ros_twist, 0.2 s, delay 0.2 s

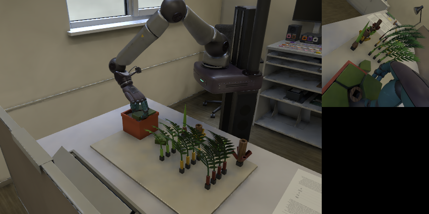R 468 123 130, 0 0 -100, -58 81 0, 51, tips 15 12 125, 24 78 126, 6 77 125, -10 42 56, -22 42 51. Base. Camera 575 1139 673, -18 -88 -45, -98 21 -1

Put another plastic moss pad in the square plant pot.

twist: {linear: {x: 0.000, y: 0.000, z: 0.000}, angular: {x: 0.00, y: 0.00, z: 0.00}}
gripper: {position: 0.036}
thumb: {thumb_x: 0.003, thumb_y: -0.033, thumb_z: 0.005}
index: {index_x: 0.002, index_y: 0.012, index_z: 0.002}
middle: {middle_x: 0.001, middle_y: 0.016, middle_z: 0.006}
ring: {ring_x: 0.000, ring_y: 0.000, ring_z: 0.000}
little: {little_x: 0.000, little_y: 0.000, little_z: 0.000}
cmd_vel: {linear: {x: 0.000, y: 0.000}, angular: {z: 0.00}}
